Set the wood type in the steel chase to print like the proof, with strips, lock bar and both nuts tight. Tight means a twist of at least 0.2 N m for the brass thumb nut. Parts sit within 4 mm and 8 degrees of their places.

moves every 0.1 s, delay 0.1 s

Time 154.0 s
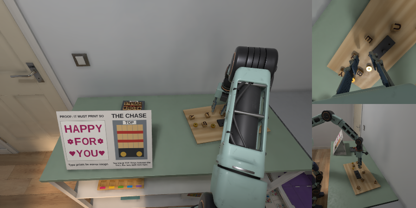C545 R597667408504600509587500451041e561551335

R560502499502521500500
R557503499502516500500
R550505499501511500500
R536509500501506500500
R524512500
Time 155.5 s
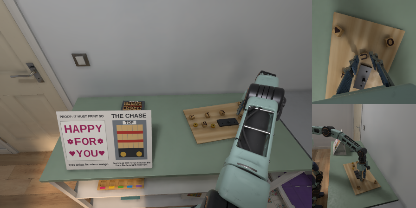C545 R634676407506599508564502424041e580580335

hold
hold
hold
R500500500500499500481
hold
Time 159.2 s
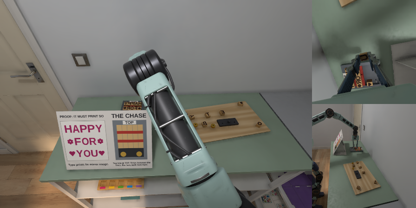C545 R487664411510599503506503400029e492554331

R441504502500506501500
R445509501500504501500
R461515501
R478518501
R492513501
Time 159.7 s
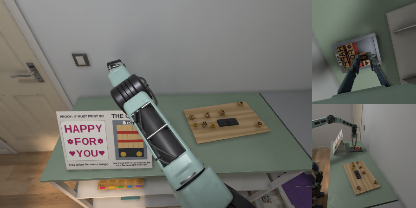C545 R458667411511599502497502400029e482573332

hold
hold
hold
hold
hold
R499501500501501499500
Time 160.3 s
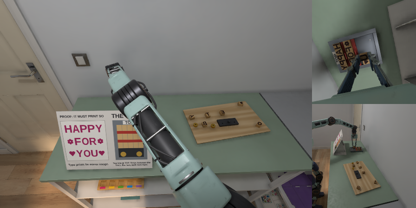C545 R456670411510600502497502400029e482576332

R497503501
R497504500
R500506500
R500509500
R500512500
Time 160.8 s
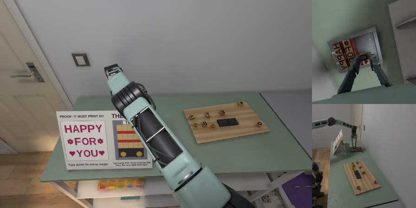C545 R455672412511599503496503400029e481578332

R500513501
R500512500
R500508500
R500505500
hold
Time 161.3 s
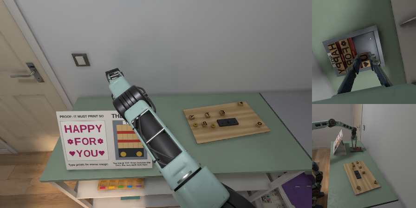C545 R455678412511599503496503400029e482582333

hold
R500501500500500499515
R500501500500500499505
hold
hold
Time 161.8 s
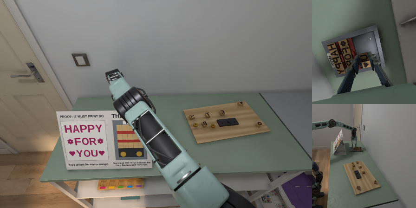C545 R455679411511599503496503400034e482583333

hold
hold
R500487500
R504476500
R519473498
R538480496500501500500
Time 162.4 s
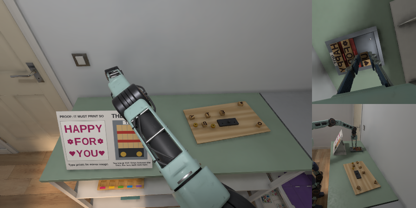C545 R456674412511599503496503400034e482579332

R552487494500503501500
R560493493500504501503
R562498493501505500500
R561499494501506500504
R561500493501507500500
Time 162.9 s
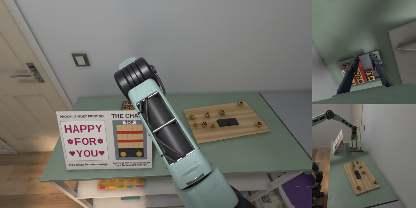C545 R483668409510599504491505401037e489556330

R562500494501508500500
R561500494501508500500
R561500494501507500500
R562500494501507500500
R561500493501507500503
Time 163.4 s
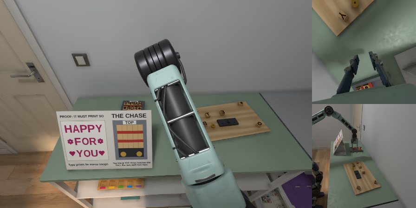C545 R517668406510599505477507403040e502546331

R561499493501507500500
R562500493501508500500
R561500495501508500500
R562500494501507500500
R561500494501507501500
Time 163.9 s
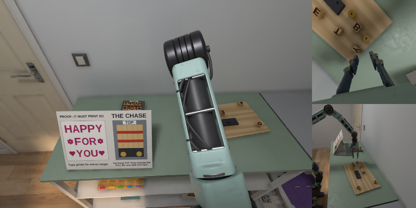C545 R550668402510599506464509407043e519543334

R562500494501507501500
R561500494501507500500
R561500494502507500500
R562500494502508501500
R562500494501508501500
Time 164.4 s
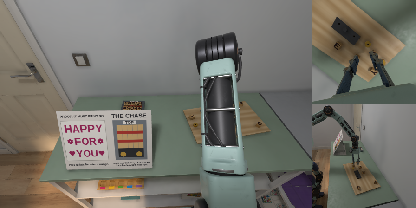C545 R584667399509599507452510413043e538544336

R561500494501507500500
R561500494502507500500
R561500494502507500500
R562500494502507500500
R561501495502506501500
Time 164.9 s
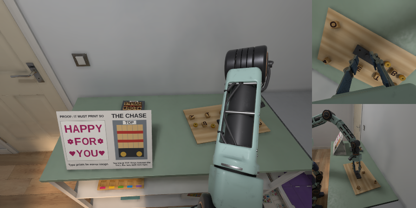C545 R617667395508599508440511421043e559552336

R562501494501506501500
R558503494501505500500
R550505496
R538510497501501499500
R525513498
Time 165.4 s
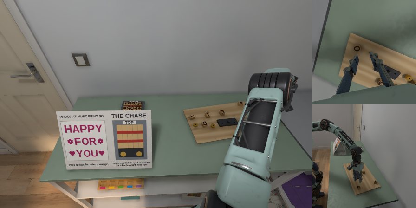C545 R648668392508599508433511427043e580569333

R511509500
hold
hold
hold
R500500500
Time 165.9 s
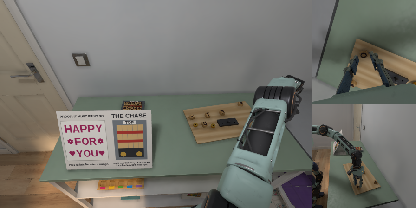C545 R655672392508599509433512427043e585577331

R500501500
R501505501
R502510503501500500500
R502513503
R501512502
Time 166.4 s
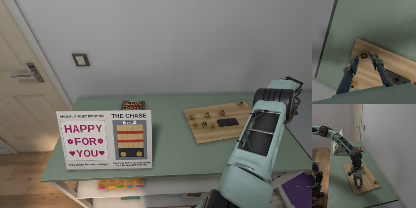C545 R655675392509599509433513427043e586579331

R500509501
R501504501
hold
hold
R500500500500500500479
hold
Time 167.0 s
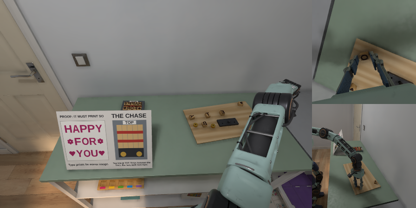C545 R656678393509599510433513427043e587582330

hold
hold
hold
hold
hold
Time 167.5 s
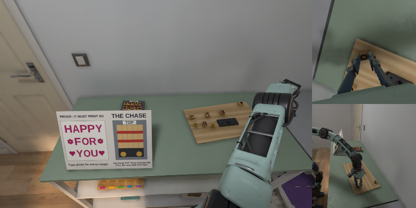C545 R656678393508599510433513427029e587583330

R500500500500500500504
hold
hold
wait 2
R500488500
R497476500
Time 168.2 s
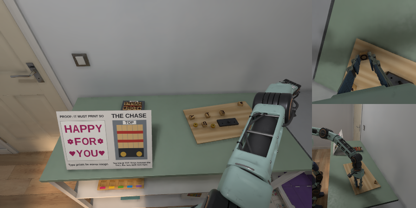C545 R656678393508599510433513427029e587583330

R485469501
R470471503500499500500
R454478505499498500500
R443488505499496500500
R440496505499495500500
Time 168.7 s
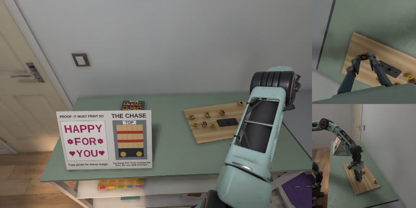C545 R644665394509599511434514426029e576563333

R438498505499493500500
R438499505499493501500
R439500505499493501500
R440500505499492501500
R439500506499492500500
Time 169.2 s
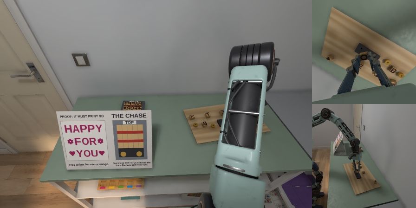C545 R611664397508599511443513419029e556547335

R439500506499493500500
R439500505499493501500
R439500505500493501500
R440500506500492500500
R439500506499492500500
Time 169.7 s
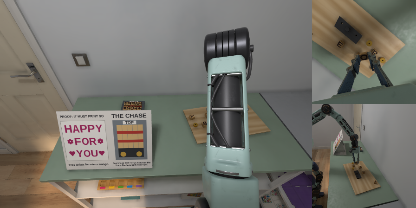C545 R581664400506599511454513412029e538540333

R439500506499493501500
R440500506500493501500
R439500506500492501500
R438500506500492500500
R440500505500493500500
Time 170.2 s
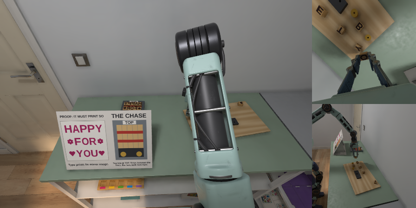C545 R544664403504599511468512406029e521538331

R440500505500493500500
R439500506501492501500
R439500507501492501500
R440500506500493500500
R439500506500493500500
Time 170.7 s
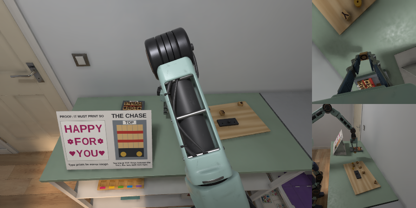C545 R512664406502599512482513403029e505540329

R438500506501492500500
R440501505501493500500
R440502506501494501500
R443505506500496501500
R451509505500497500500
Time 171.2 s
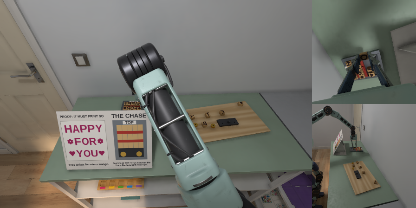C545 R478664409501599513494513401029e491548327

R466514503
R481518502
R494512501
hold
R500499500
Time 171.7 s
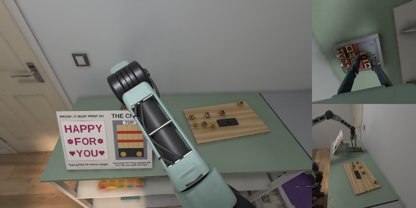C545 R462671411501599513497513401029e484559328

hold
R500501500
R500503500
R500506500
R500510500
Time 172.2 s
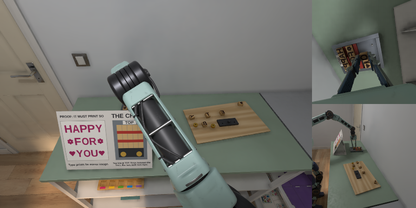C545 R462671411500599513497513401029e484559328

R500514499
R500514499
R500512500
R500508501
R501505500
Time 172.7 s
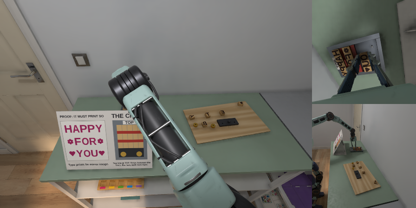C545 R462678411500599513497513401029e483563329

hold
hold
R500501500500500500514
R500501500500500500505
hold
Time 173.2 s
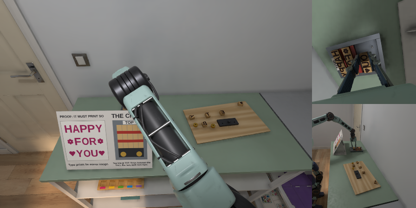C545 R462679411500599513497513401035e483563330

hold
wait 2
R500488500
R504476500500499500500
R520473499500493499500
R539480499499485498505
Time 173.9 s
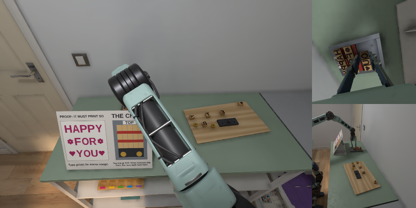C545 R463674411500599513497513401034e484560328

R554488499497473497500
R561494499496463496507
R562498499496458496500
R562500498496456496500
R563500498497455497500
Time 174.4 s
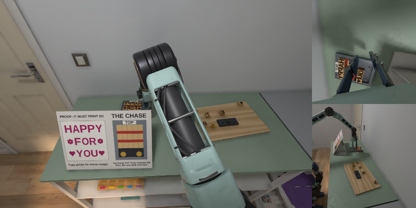C545 R490668410500600510549508413042e501548332

R561500498497456498500
R562499498497456498500
R562500498496457498500
R563501499496456498500
R561501499497457499500
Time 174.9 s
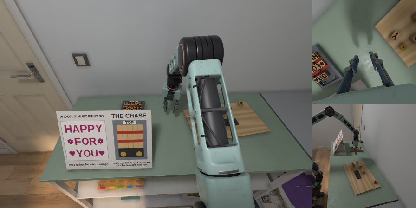C545 R525668409500600504597501477042e528544336

R557503499498463500500
R552505498498471500500
R537510499499482500500
R524513500499491500500
R511509500
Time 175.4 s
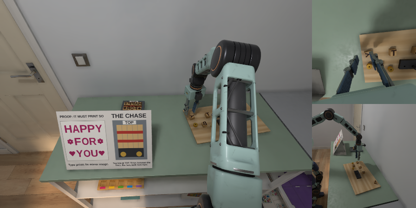C545 R552669409499600500594500534042e549549337

R503503500
hold
hold
R500505500
R501510500500501499500
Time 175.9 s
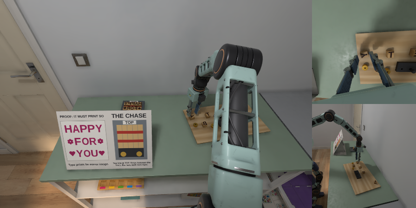C545 R556672408499600500592501539042e550551338

R501513500
R500512500
R500508500
R500504500
hold
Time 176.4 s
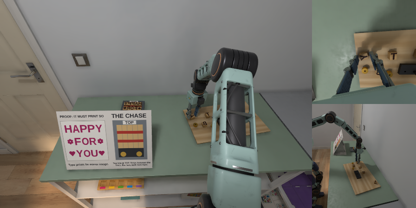C545 R556678408500600499593500538042e550554340

hold
R500500500500500500480
hold
hold
hold
